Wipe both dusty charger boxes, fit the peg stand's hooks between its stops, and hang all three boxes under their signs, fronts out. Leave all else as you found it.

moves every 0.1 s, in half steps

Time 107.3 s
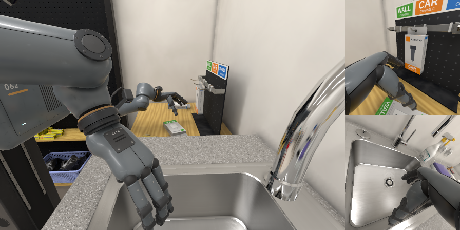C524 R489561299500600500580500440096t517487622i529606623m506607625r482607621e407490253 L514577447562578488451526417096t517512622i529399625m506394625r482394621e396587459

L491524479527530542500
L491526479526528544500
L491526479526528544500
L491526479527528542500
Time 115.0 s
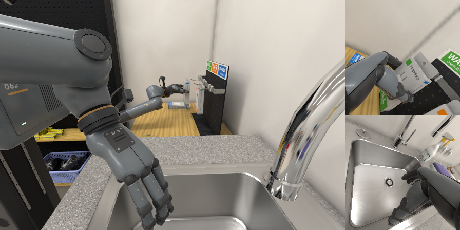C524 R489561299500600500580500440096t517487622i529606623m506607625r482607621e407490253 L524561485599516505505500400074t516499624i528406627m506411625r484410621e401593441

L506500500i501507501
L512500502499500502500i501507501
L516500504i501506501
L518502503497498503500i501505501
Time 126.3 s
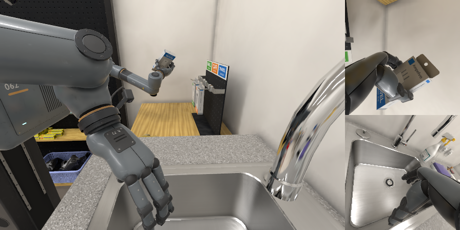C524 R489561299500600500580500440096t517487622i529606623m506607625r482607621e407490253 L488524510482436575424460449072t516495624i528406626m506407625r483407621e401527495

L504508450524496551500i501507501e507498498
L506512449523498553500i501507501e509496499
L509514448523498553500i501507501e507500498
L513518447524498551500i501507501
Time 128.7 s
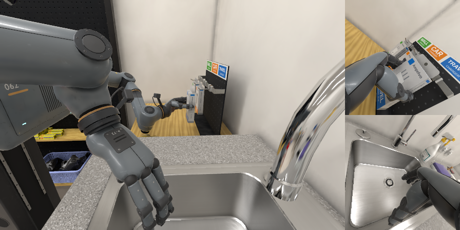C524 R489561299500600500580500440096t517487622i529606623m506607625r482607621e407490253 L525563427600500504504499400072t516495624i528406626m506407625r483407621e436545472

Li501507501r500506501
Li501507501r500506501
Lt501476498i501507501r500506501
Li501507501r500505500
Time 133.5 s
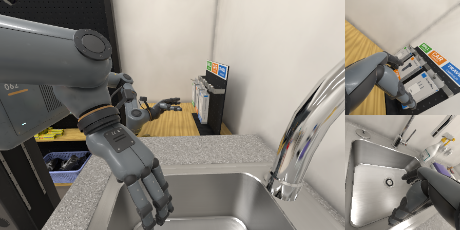C524 R489561299500600500580500440096t517487622i529606623m506607625r482607621e407490253 L511564426600497503503502400096t517510623i529397624m506396625r482396621e431547476

done
